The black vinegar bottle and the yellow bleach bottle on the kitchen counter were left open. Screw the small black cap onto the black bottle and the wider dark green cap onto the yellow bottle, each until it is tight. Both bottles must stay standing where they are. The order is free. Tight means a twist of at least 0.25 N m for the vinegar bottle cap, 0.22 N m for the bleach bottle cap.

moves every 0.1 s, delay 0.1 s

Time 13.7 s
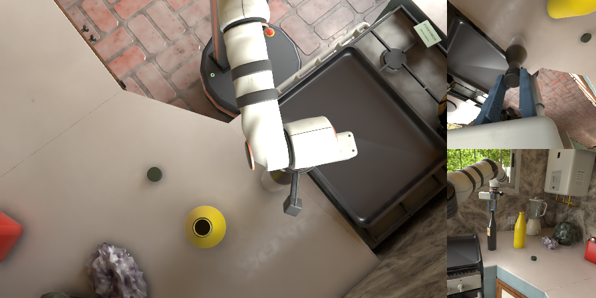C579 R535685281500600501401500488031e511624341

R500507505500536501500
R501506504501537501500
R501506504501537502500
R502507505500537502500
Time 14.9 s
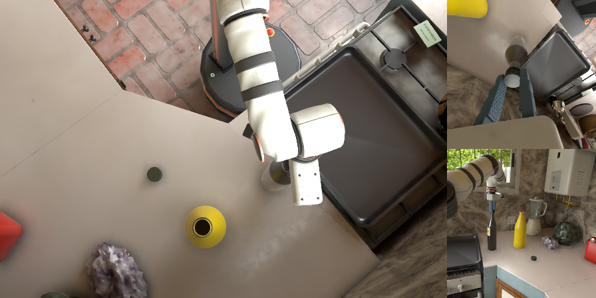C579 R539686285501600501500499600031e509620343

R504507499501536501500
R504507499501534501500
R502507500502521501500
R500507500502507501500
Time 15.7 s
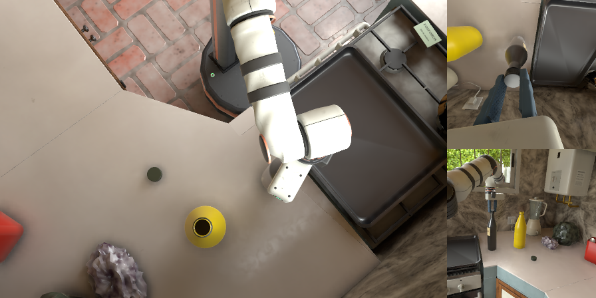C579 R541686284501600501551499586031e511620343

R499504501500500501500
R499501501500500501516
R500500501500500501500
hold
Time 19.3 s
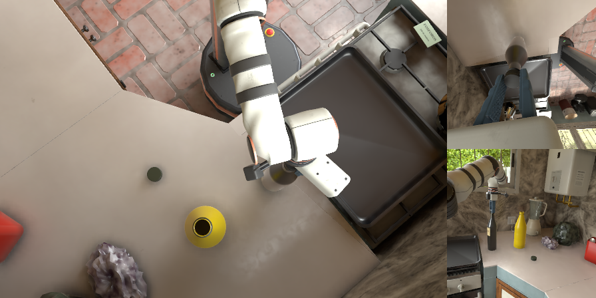C579 R536686284500600501432499573031e509621343

R503510502502527502500
R503511502502526502500
R502511501502522502500
R502512500503519502500
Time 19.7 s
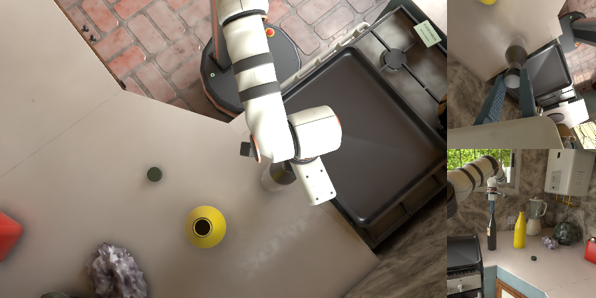C579 R537686285500600501466499594031e509621343

R501512500503517502500
R501513500503516501500
R501513500503517501500
R502513500503517502500
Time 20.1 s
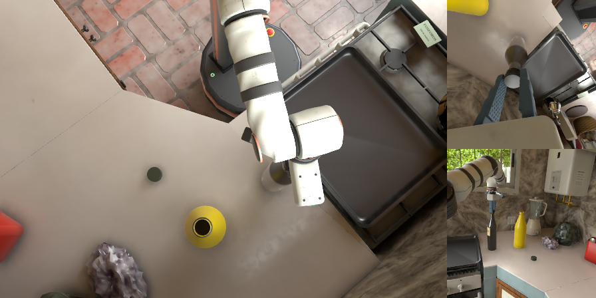C579 R538686285501600501491499600031e510621343

R502513500503517502500
R502513501503517501500
R502513501503517501500
R502513500503517501500
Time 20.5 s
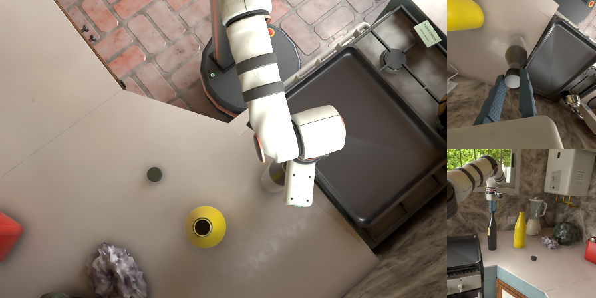C579 R539686285501600501516499599031e510621343

R502513500503518501500
R502513500503518501500
R502513500504518501500
R502512500503516501500
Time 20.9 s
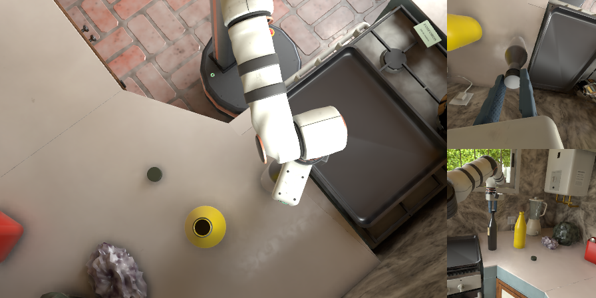C579 R540686284501600501540499592031e511621342

R502511500503510501500
hold
hold
hold
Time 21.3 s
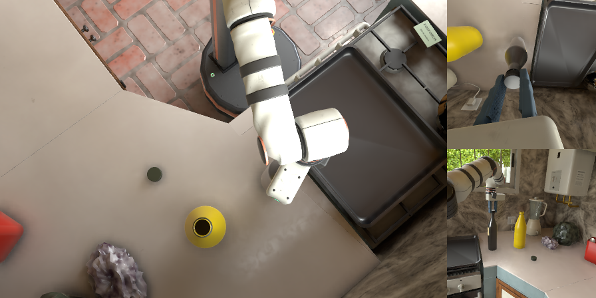C579 R540686284501600501550498586031e512622342

R501508501501501500500
R500505501500501501500
R501502501500501501500
R501500502499500501540
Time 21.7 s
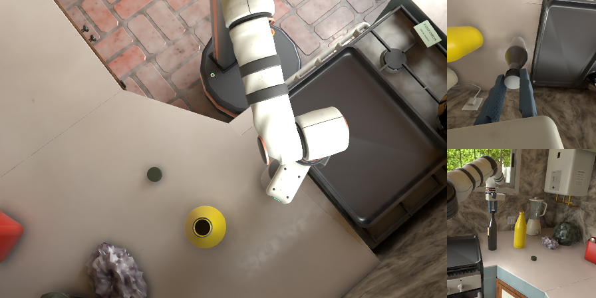C579 R540687284500600501551499586030e511621343

R501500502499500501540
R501499502500500500540
R501499501500500500540
R500500502499500500521
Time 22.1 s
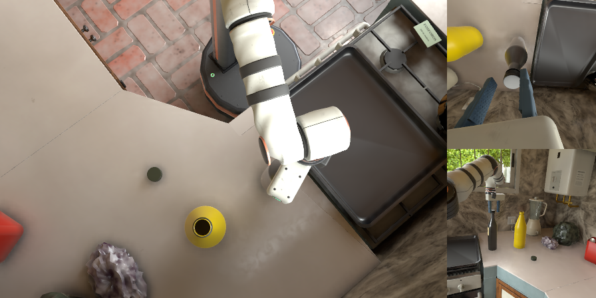C579 R540686284500600501551499586066e511620343

R500500502
hold
hold
hold
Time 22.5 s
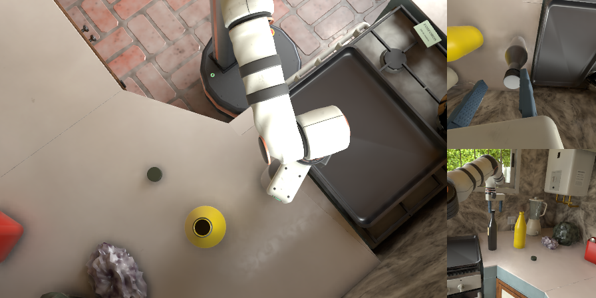C579 R540687284500600500551500586074e511620343

hold
hold
R501498503
hold
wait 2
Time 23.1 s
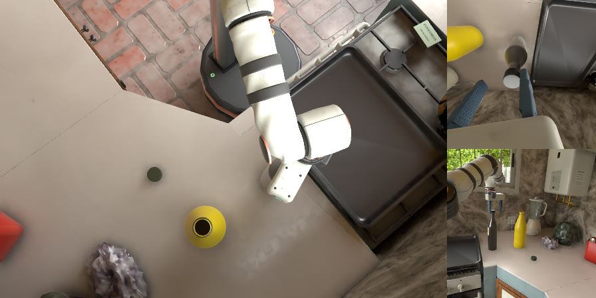C579 R540686284500600500551500586074e511619343

R501493503
R501486504
R497480499498501499500
R490478490496501496500
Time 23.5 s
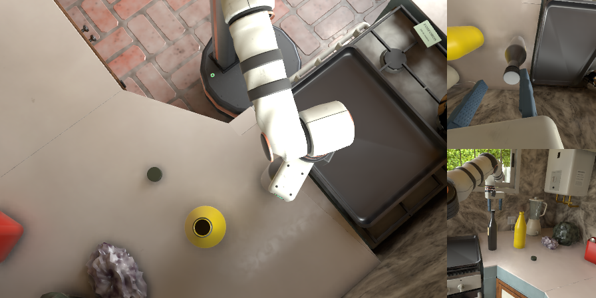C579 R540682285500600500551500586074e510618344

R476483477492501492500
R464488466487502489500
R458493463484503488500
R456497463483503489500
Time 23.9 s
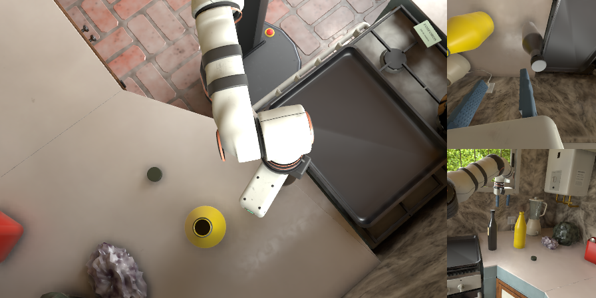C579 R529675273513598485554506584074e502620345

R455499465481503490500
R455500466480504492500
R453501467479504494500
R452501468477505495500
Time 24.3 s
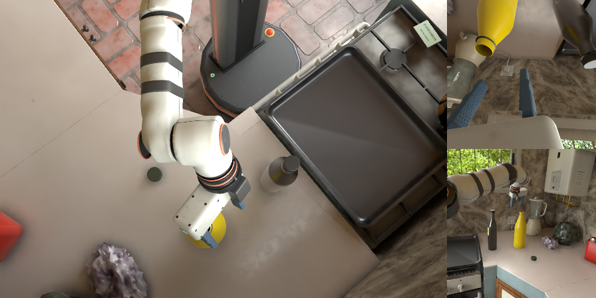C579 R508675257525587458559521578074e488627346

R457499471478505497500
R463497476481505500500
R473496483485505501500
R483495489488504501500
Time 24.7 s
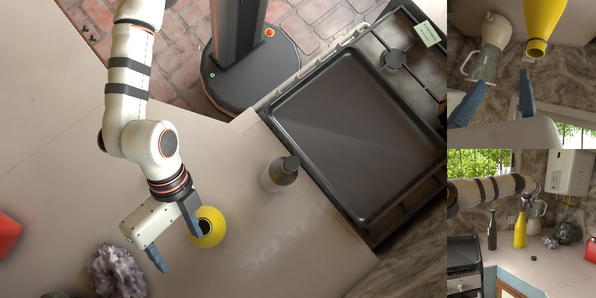C579 R490675245524570433565540565074e478636349

R492497495
hold
hold
hold
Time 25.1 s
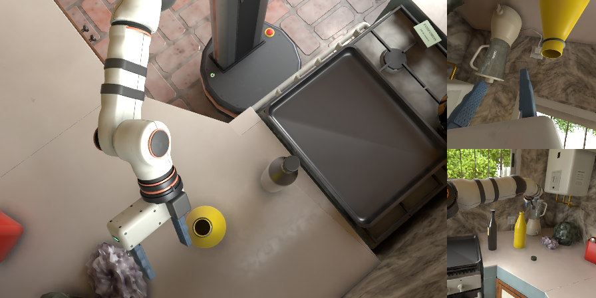C579 R487674242522565427566545560074e477638349

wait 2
R502499503499500500500
R502499504
hold
R501499503
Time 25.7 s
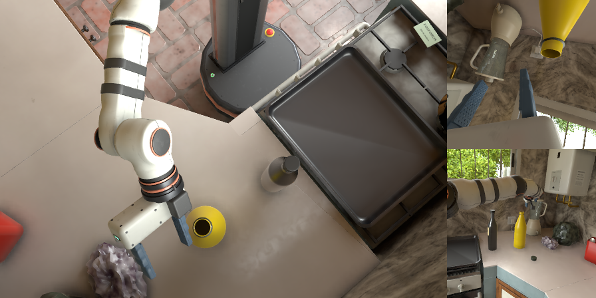C579 R487674242522564427566546560074e476638350

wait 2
R501499502
R501501500499502498500
R501505498496504494500
R499510496493507490500
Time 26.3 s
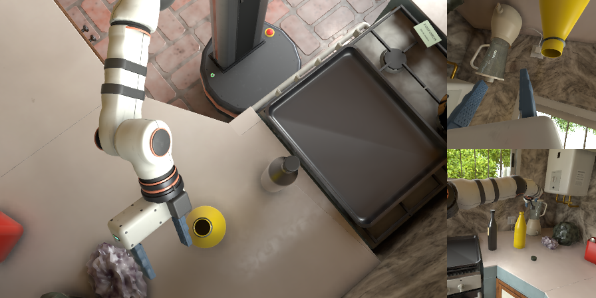C579 R487674242522563426567545559074e476639350

R494515495492511486500
R489520495491515483500
R483526498491520482500
R476534504493525481500
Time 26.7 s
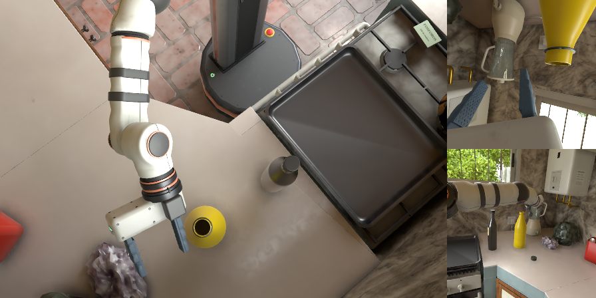C579 R484681238521550416584536542074e472646352

R470544513497529480500
R467554523501532481500e489532515
R468562534506533484500e491533516
R472568545511532486500e493531516
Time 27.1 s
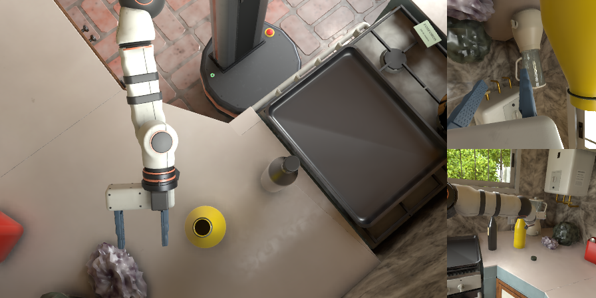C579 R471701243496542409600509500074e467659357

R480568552515530488500e496527516
R488563555517526491500e498525515
R496554554517521493500e499520512
R501542547516515495500e500515510
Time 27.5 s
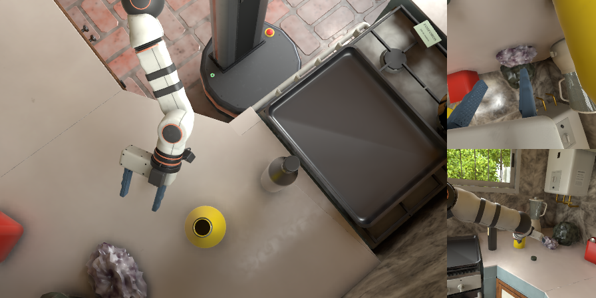C579 R462730263467562428590496456074e465672364

R502529535512510496500e501511507
R502515520507506498500
R502505508
R502500502
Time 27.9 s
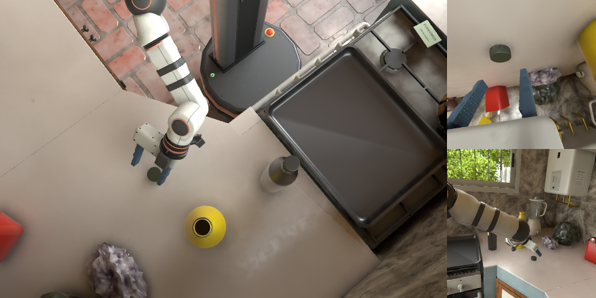C579 R462744279461575447580499440074e465677368

hold
hold
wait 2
R500498499
hold
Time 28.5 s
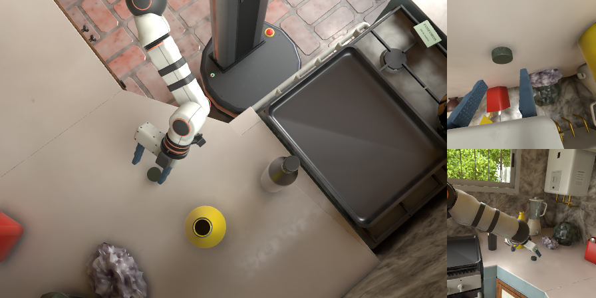C579 R462744279461575447580500440074e465677368

hold
hold
R498507502500500500490
R497514502
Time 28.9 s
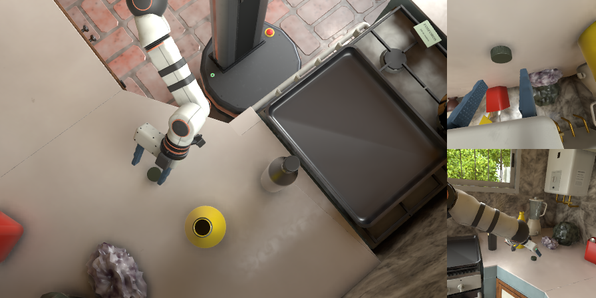C579 R462744278461575447580500440074e465678368

R497517502
R499517502500500500500
R500514502
R500510502
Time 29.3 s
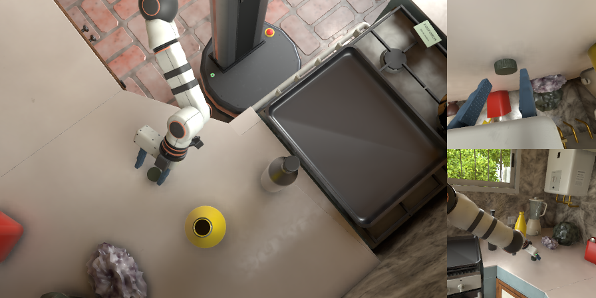C579 R461752279461576448580500440064e469688371

R500507502
R500504502
hold
hold
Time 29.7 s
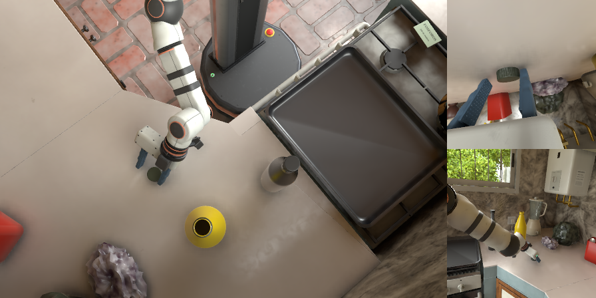C579 R460755279461576447580500440064e472691372

hold
R500499501500500500460
R500499501500500500460
R501499501500500500460
R501499501500500500460
R501499501500500500460
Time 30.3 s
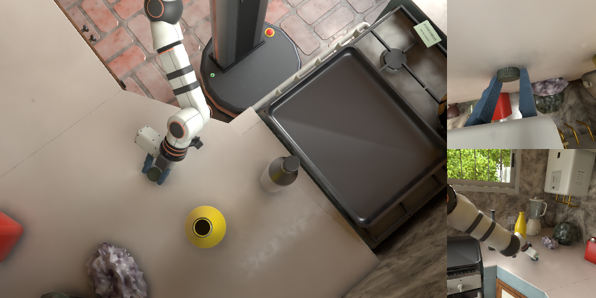C579 R460755280461576447580500440039e472691372

R501499500500500500490
R501499500500500500490
R501499501500500500490
hold
hold
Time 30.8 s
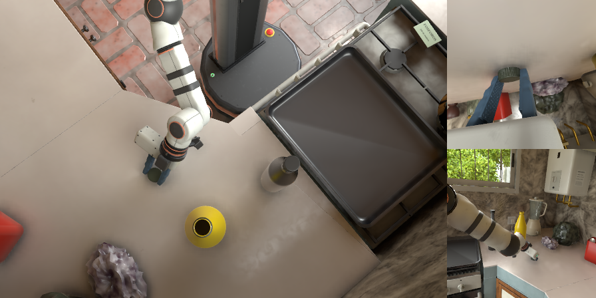C579 R460755279461576448580500440039e472691372

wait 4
R501500501
hold
hold
hold
R502486501501499501500
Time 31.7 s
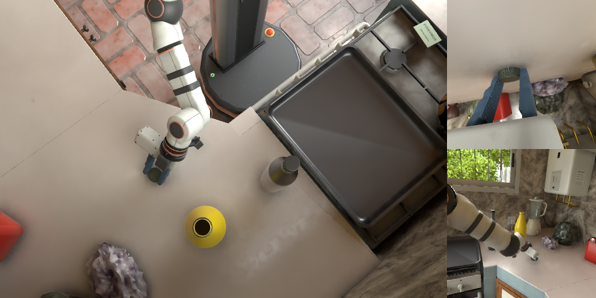C579 R460755279461576447580500440039e472691372

R504471499503498501500
R506461490505496502500
R507454479506493503500
R507451471505491502500
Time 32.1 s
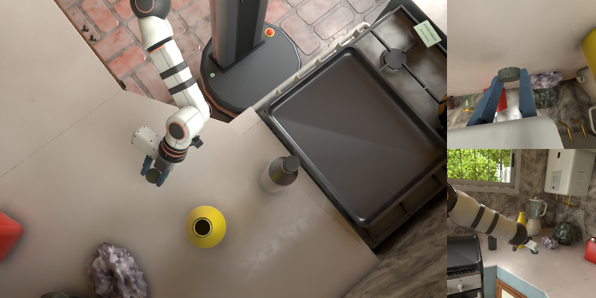C579 R462742276462577449583504444039e466681368

R508452468503489500500
R509452469501487499500
R510452471499485498500
R512452475498483497500
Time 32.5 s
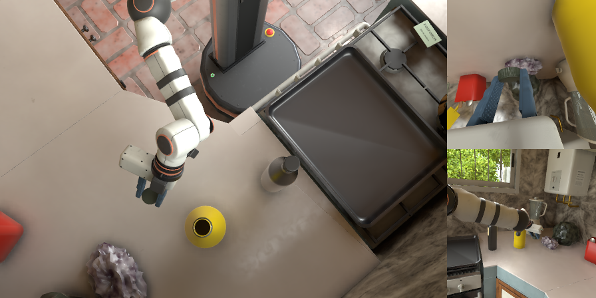C579 R465722262472580447592506461039e468670359

R513454478497482497500
R514455481496482497500
R516457483494481497500
R517458487493480498500
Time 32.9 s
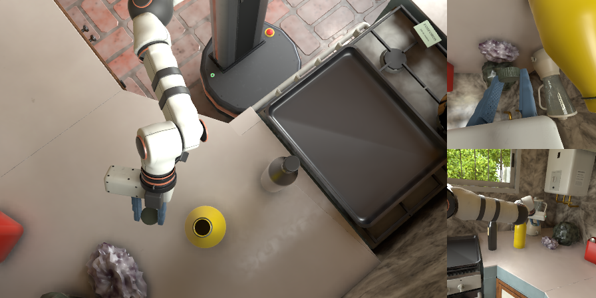C579 R471702252492578438599500487039e470665355

R517460491493479498500
R518462494492478498500
R520465497491478498500
R521469500491478498500
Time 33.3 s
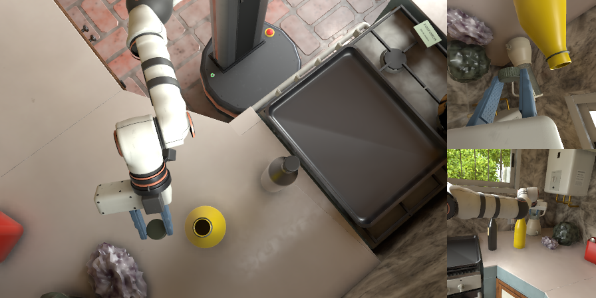C579 R478685247516570431598498520039e471659353

R522473503491477498500
R524479507491477497500
R525485510492478497500
R523492512493480497500
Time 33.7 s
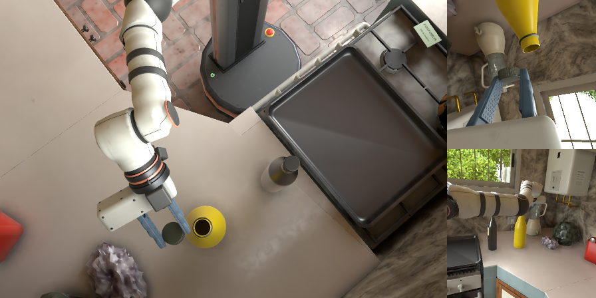C579 R488674248542560432585499552039e470656353

R520498513495482497500
R516502512497486498500
R513504510498490498500
R507502507
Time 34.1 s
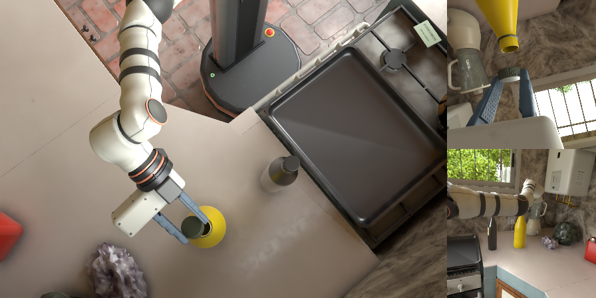C579 R496673252561553441570500572039e471657352

hold
hold
R501500503
hold
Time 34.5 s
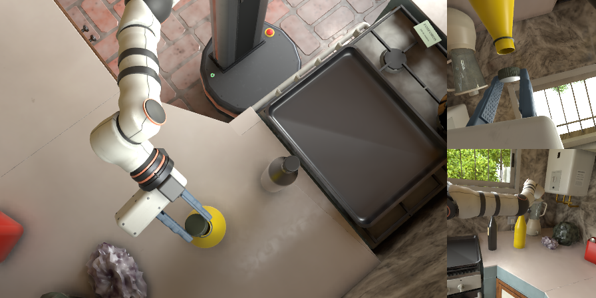C579 R497673253562553442568500573039e471656353

hold
hold
hold
R502508503500499500500
R503516502
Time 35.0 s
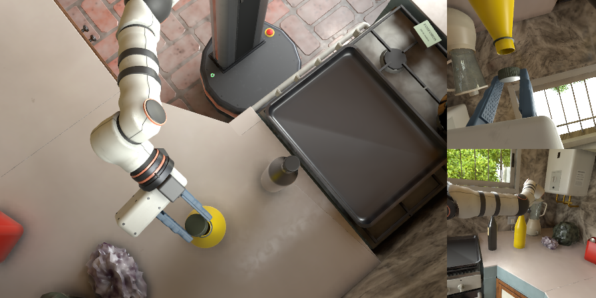C579 R497674253562553442568500573039e471656353

R502518502
R501515502
R502510502
R503506502
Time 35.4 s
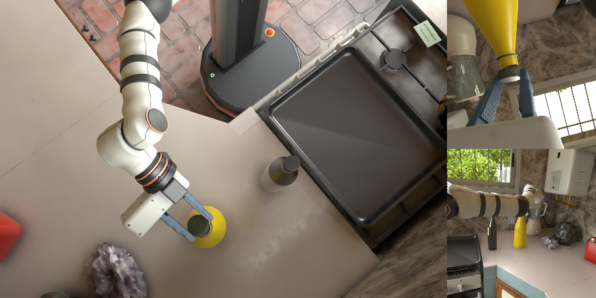C579 R497681253563553443567500574039e470657353

R504503501
R504501500
R503501500501500501500
R503502500502500502500
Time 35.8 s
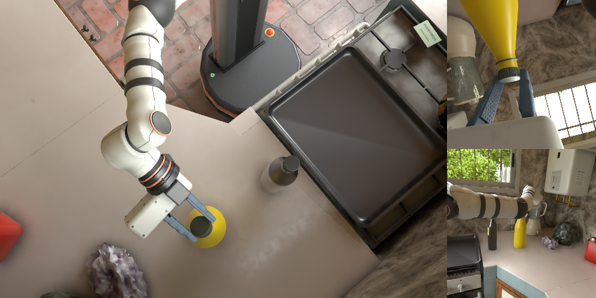C579 R498683252563553443567500574039e472659352

R503504500506500507500
R502505501509500511500
R504503501507501508500
hold
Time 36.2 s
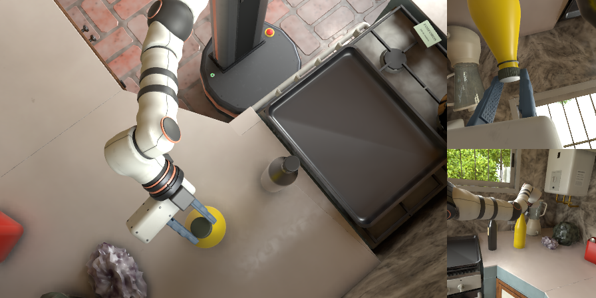C579 R499684252557564449567500574039e480664347

hold
hold
hold
hold
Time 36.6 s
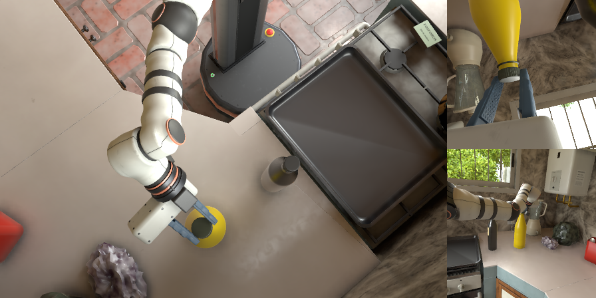C579 R499685252555566449568500573039e482665346

R502499502
R502499503
hold
hold
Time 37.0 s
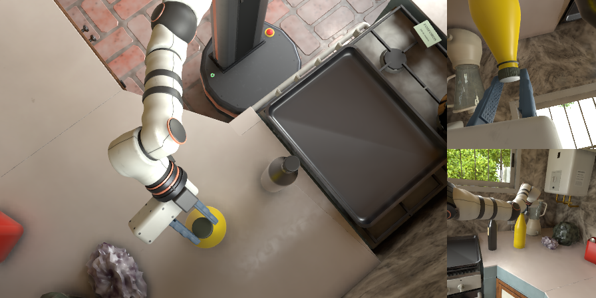C579 R499684252555566449568500573039e481665346

R502499502500499500500
hold
R501501502502500503500
R500504502506501507500
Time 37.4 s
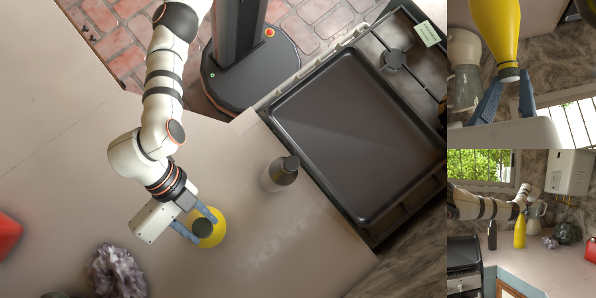C579 R499684252555566450567500574039e482665345

R502505502508500508500
R503505502506500506500
R504505501503501503500
R502507502503503501500
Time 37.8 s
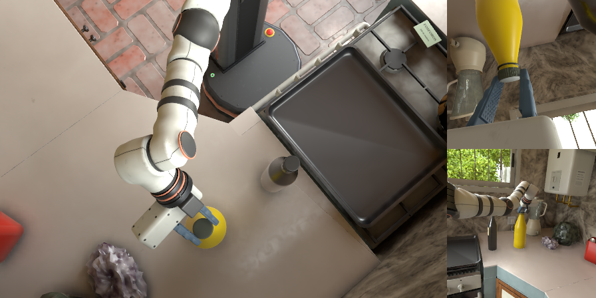C579 R499686251549575455568500574039e492662340

R501508500503507500500
R502509498503513500500
R503509497503519500500
R504509496503523500500
